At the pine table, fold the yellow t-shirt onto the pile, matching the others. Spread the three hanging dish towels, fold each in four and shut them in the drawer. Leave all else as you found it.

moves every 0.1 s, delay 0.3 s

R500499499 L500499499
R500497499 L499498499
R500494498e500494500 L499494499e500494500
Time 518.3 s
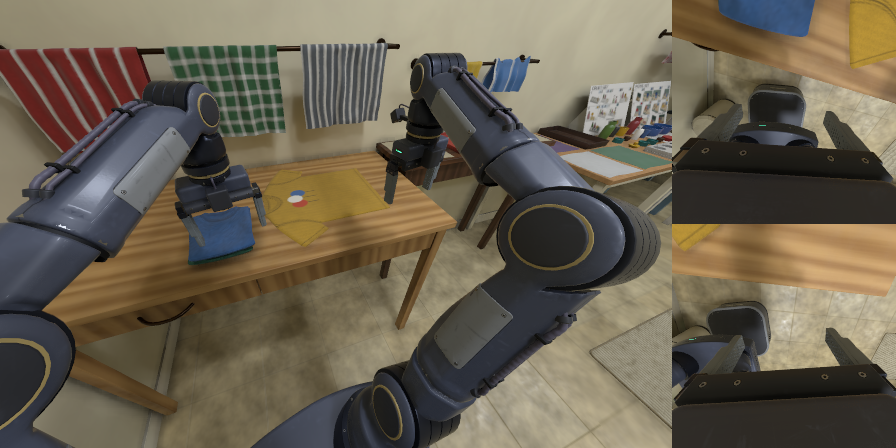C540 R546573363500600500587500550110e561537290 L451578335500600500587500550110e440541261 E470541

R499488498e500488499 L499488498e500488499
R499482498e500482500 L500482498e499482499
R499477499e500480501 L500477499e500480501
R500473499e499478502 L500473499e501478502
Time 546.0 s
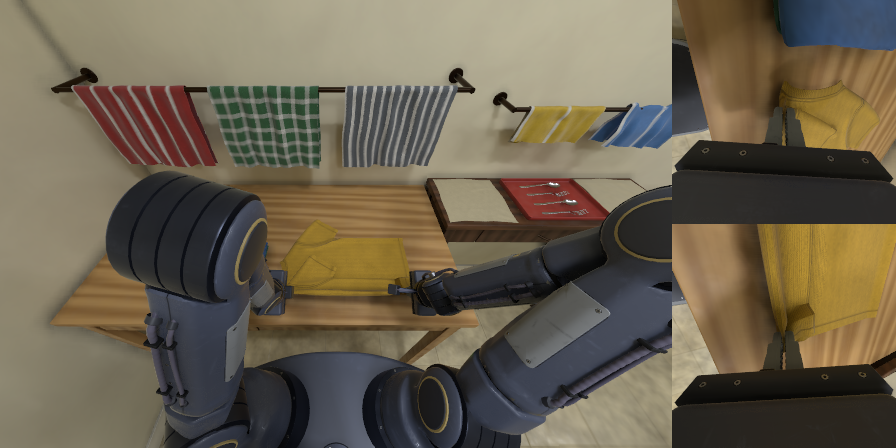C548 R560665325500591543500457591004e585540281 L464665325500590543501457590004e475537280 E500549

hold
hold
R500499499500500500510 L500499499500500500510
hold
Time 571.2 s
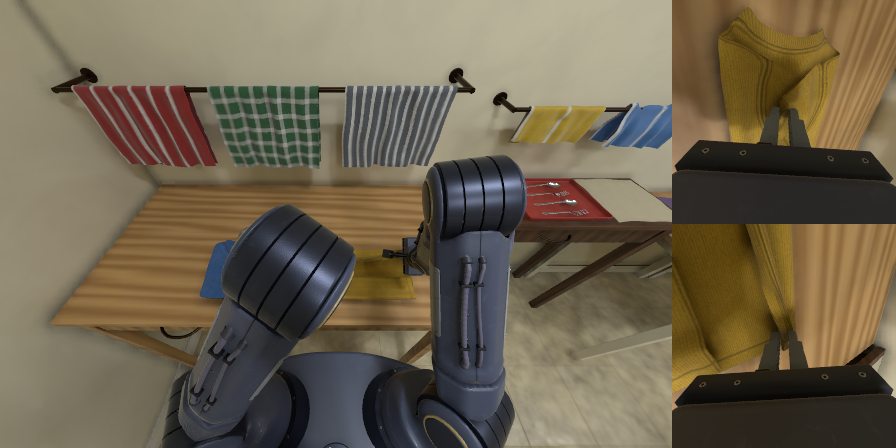C548 R561665360500582557500443582011e543545301 L481663338500582557500443582012e494543276 E500549

R499499484 L499497488496500500500
R500499482 L499497486496500500500
R500498482499500500500 L499497486495500500500
R499497483498500500500 L500496486494500500500
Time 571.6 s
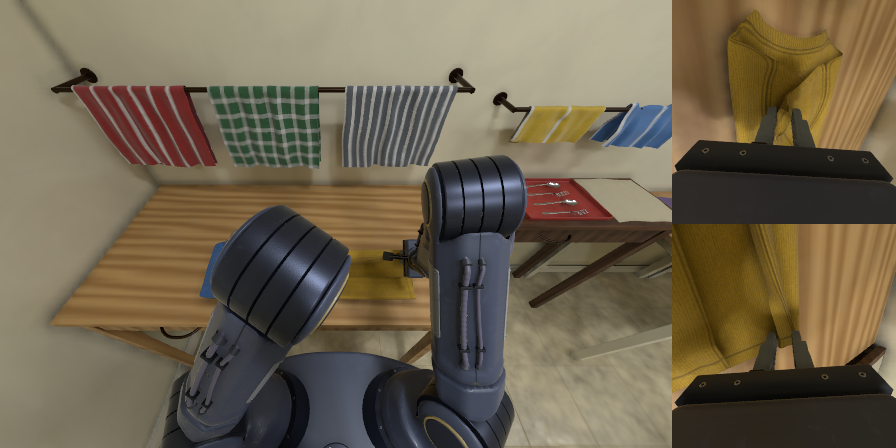C548 R561664357500582557500443582020e542544300 L481663336500583555500445583020e493542274 E500549

R500496485497500499500 L500494490493500500500
R500495487496500500500 L500493494493500500500
R499494490494500500500 L500493497494500500500
R499492492492500500500 L500492498494500500500
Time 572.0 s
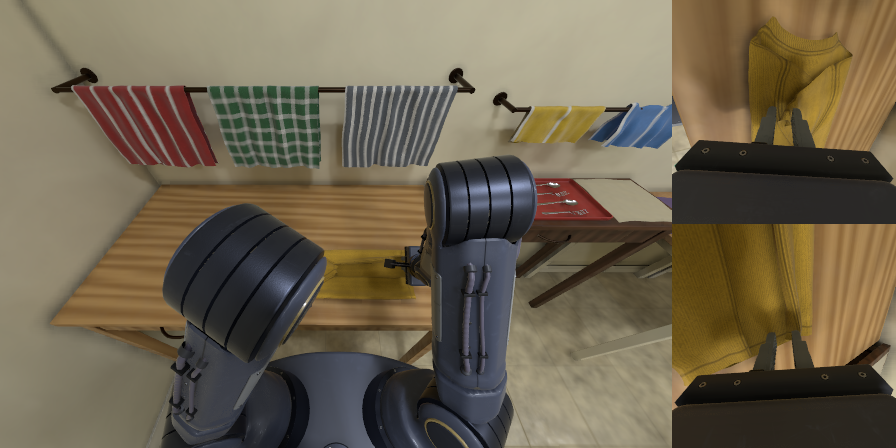C548 R561664350500583556500444583020e542542297 L481661331500587549501451587020e488539271 E500549

R498491493491500500500 L500491499495500500500
R500488494492500500500 L499490499495500500500
R501486495492500500500 L500488500495500500500
R501484496493500500500 L500487500495500500500e478494498
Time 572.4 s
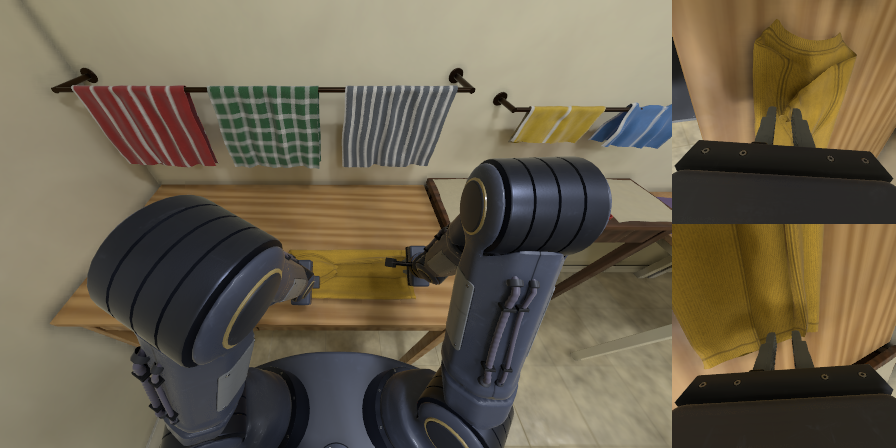C548 R561661346500588548500452588020e550538291 L481658330500591541500459591020e480535270 E500549

R501482496492500500500 L500486500495500500500
R499481496492500500500 L499486499494500500500
R498482497493500500500 L500486499495500500500
R498483498494500500500 L499487499496500500500
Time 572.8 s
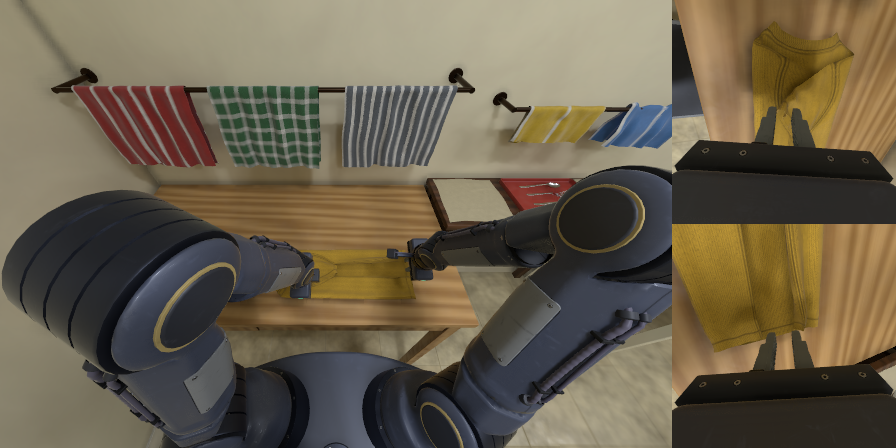C548 R561656345500593538500462593020e569536282 L481653330500594534501466594020e472533269 E500549

R499487498495500500500 L499490499497500500500
R499490498496500501500 L499493499498500500500
L500496499499500500500
R500498499
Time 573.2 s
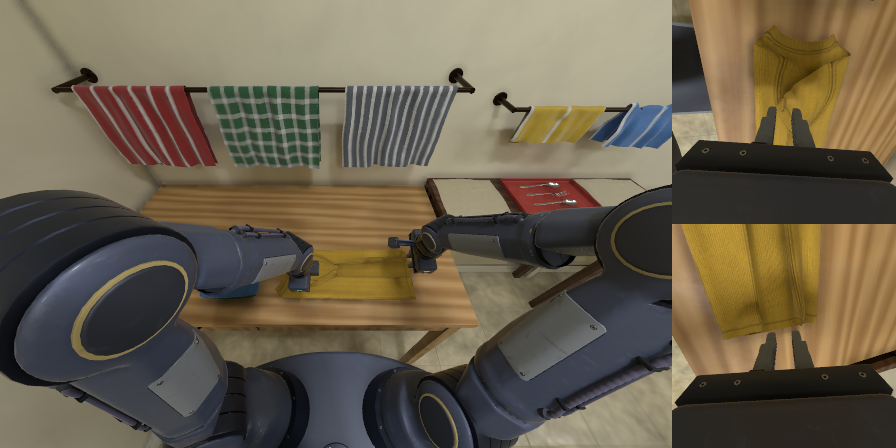C548 R561649344500596529500471596020e577535276 L481649330500596528501472596020e464531267 E500549

hold
hold
hold
R500500497500503500500 L501499504499502501500
R501500494500505501500 L503498509499505501500
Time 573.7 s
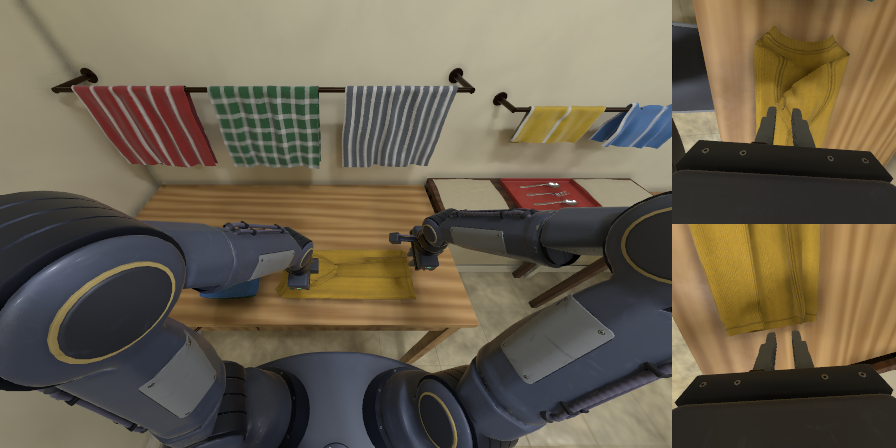C548 R561647343500597526500474597020e578535275 L481647330500597526501474597020e462531267 E500549

R502499490501508502500 L506497515498509501500
R502499488501511503503 L508496519498511502503
R502499486501513504500 L511496522497513502500
R503500486501514504504 L512497523497514502504
R502499486501514504500 L513497523497514502500
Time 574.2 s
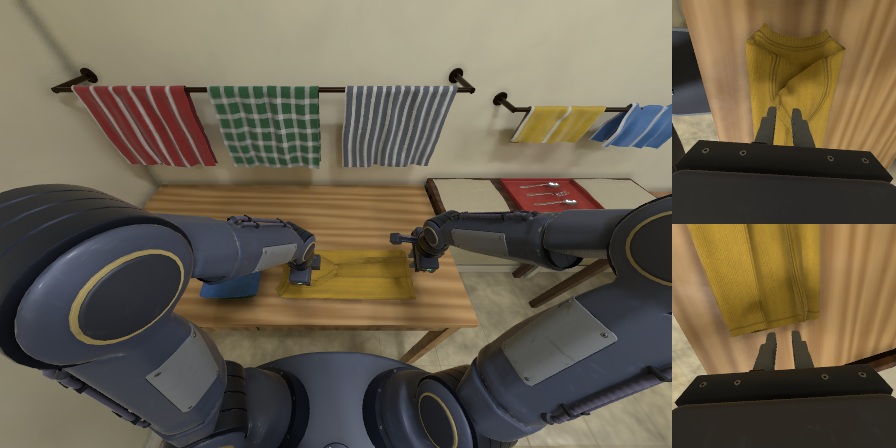C548 R562647342500597526507474596020e578535273 L483646333501597524507476597020e463531270 E500549

R501499487501513504500 L514497521497514502500
R502499487501514504500 L516497520497515502500
R501499488501514504503 L516498518498514503503
R501499489501514504500 L516499517498514503500
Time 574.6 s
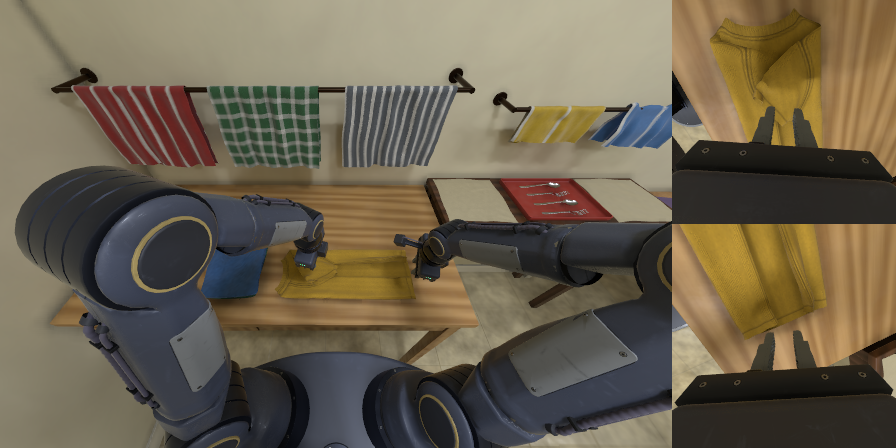C548 R563647337500596528524473593024e579534268 L487645342502598520524480595024e464534279 E500549

R501500490501513504500 L517499516497514502500
R500500492501514504500 L518499515497514502500
R500500493501514504500 L518499512497514502503
R500499494501514504500 L519499509498514502500
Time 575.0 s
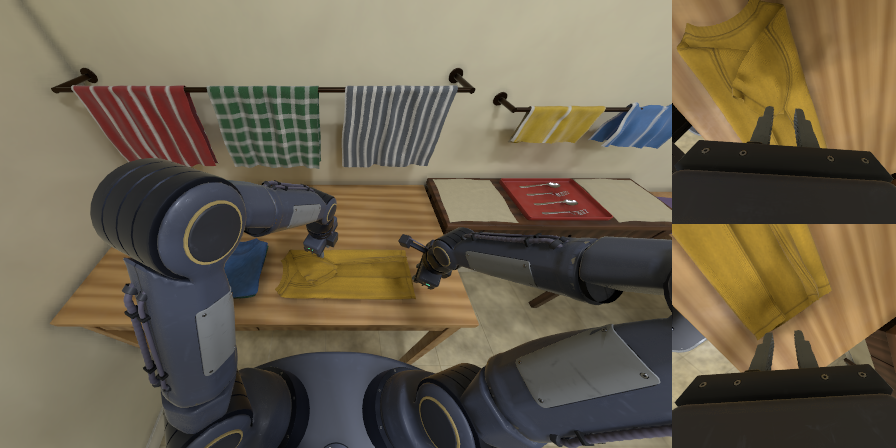C548 R563647332500596529546474585027e580534263 L494645351501599515546486588027e467538287 E500549

R500499496501514504503 L520499508498515502500
R499499497501513504500 L520499506498515502500
R499500498500513504504 L521500505498514501500
R498501499500514505500 L523500504498514501500
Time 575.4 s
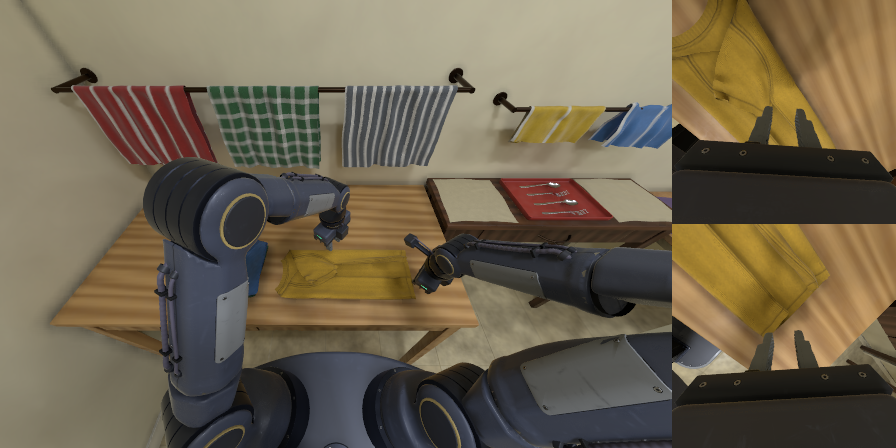C548 R564647329500595531564476573027e580534260 L502644357501599511563491577030e471542293 E500549

R497502500501514505500 L525501503498514501503
R496503499501514505500 L527502503498515500500
R496503499501514505500 L528503503499515500500
R496504499501513505503 L529503503499514500500
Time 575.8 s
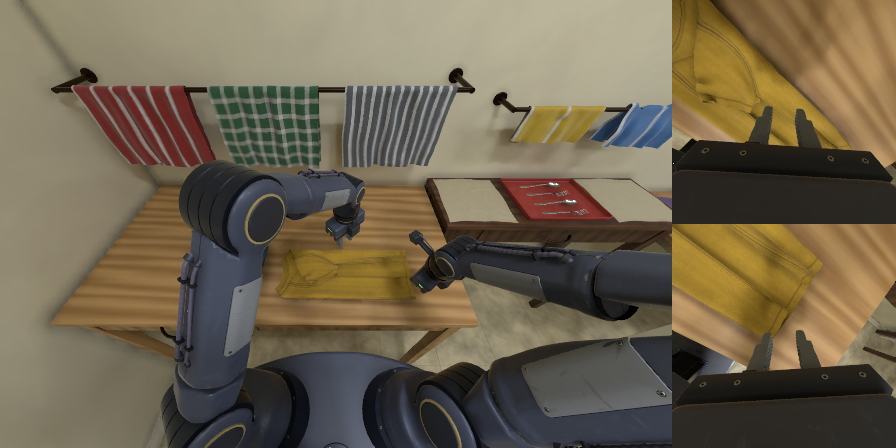C548 R564647328500595531578480559031e580534260 L511644359500600507578495562030e475546298 E500549

R496505499501513505500 L531504502498514500504
R496506499501514504500 L531504502498515501500
R495506499501514504500 L532505501498515501500
R496506499501514505500 L531506500499515500500
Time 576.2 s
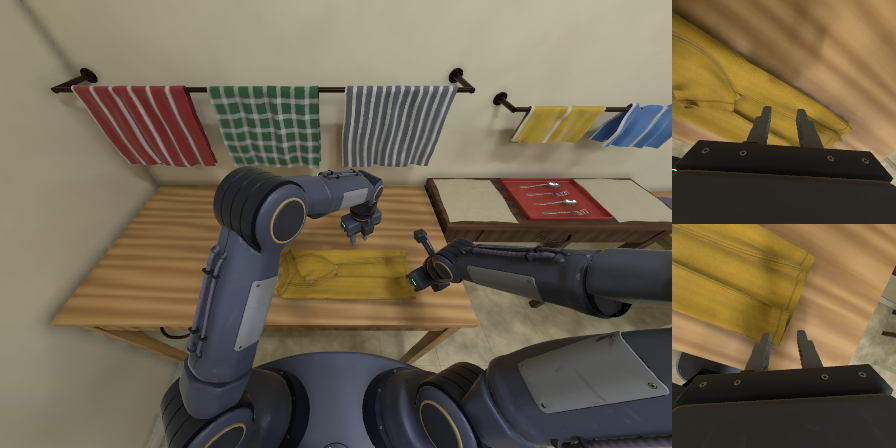C548 R562649329499595533590486542034e580534262 L523646361501600505589497545033e480551303 E500549

R496507499501514505500 L530507500499514500500
R496508499501513504500 L530507500499514500500
R496508499500512504500 L529508500499513500503
R497511499500510504500 L529513499499510500500
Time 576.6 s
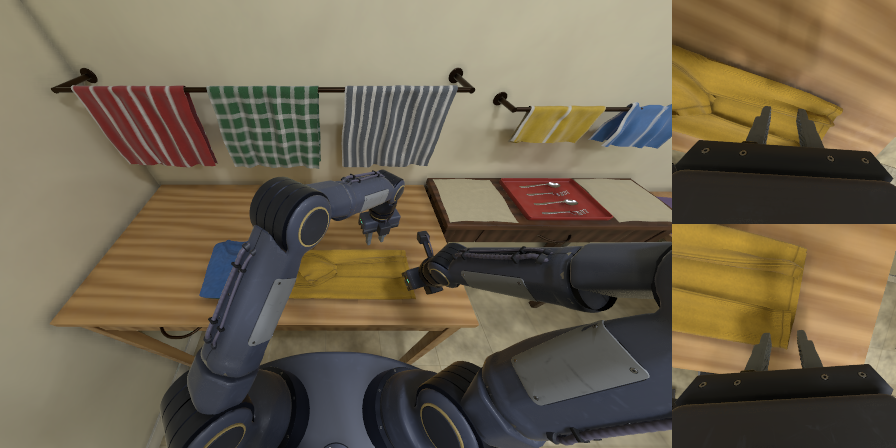C548 R561651328500594534596491526034e577533265 L535648362500600502596499527034e488559307 E500549

R498513499500506502500 L526518499500507500500
R498515499500504501500 L524521498500505500500
R497513499501504501500 L520520499500504499503
R498511499501503501500 L516517499500503499503
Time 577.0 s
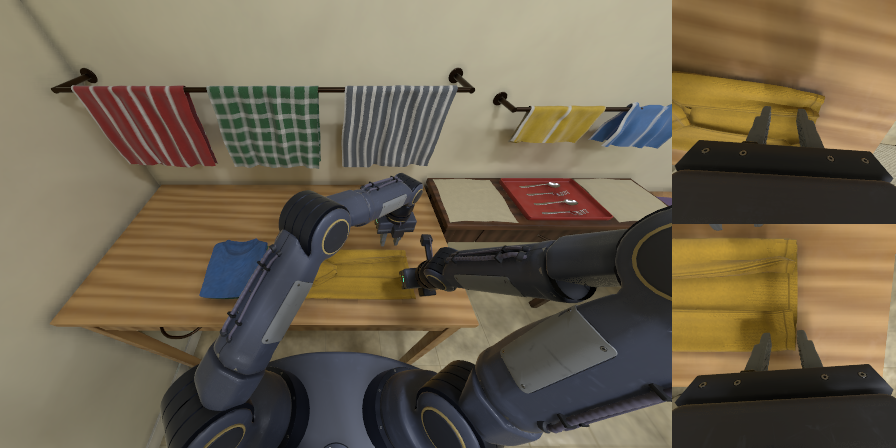C548 R560656329500594534600498506034e573533270 L549652362500600500600500507034e496568310 E500549

R498507499500502501500 L510512500501502499503
L505506499
hold
L499499499500500500500
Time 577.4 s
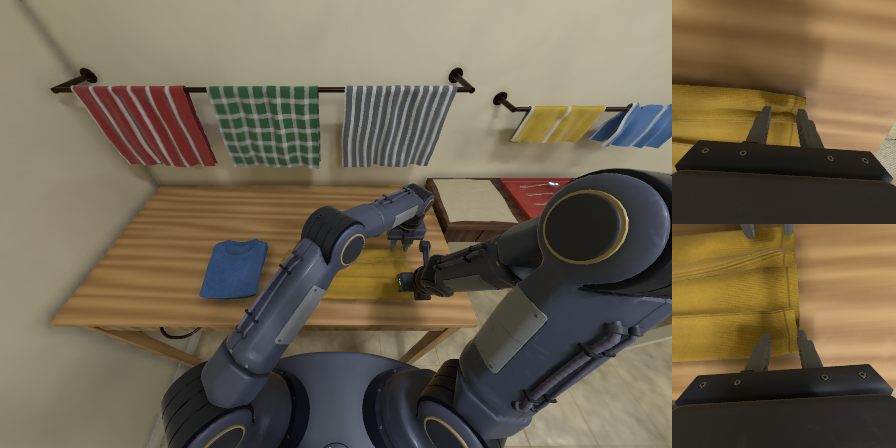C548 R559661328500594535600499501034e561534279 L558661362500600499600500501036e503578311 E500549

hold
hold
hold
hold
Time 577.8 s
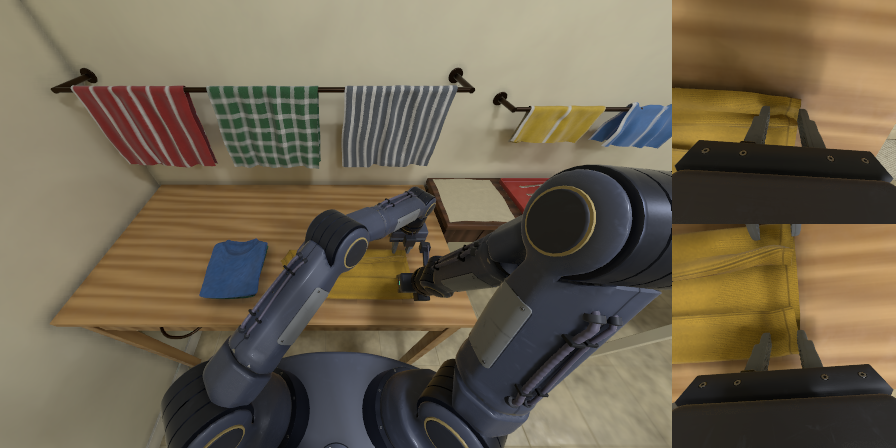C548 R559662328500594534600500500034e560534280 L559662362500600500600500500037e504580311 E500549

hold
R499500499
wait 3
R499501499 L499501499
R499502498 L499503500
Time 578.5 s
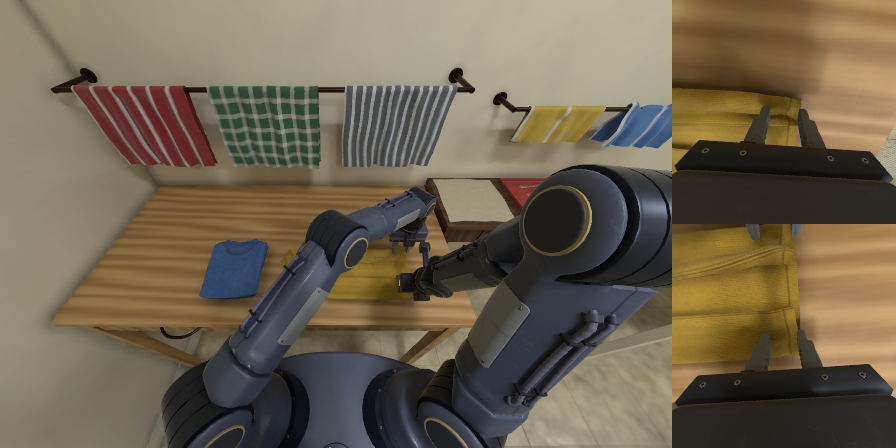C548 R559663328500594534600500500034e560534281 L559662362500600500600500500037e504580311 E500549

R498504498 L498505500
R498506498 L498506500
R498507498 L498507500
R499507498 L498508500
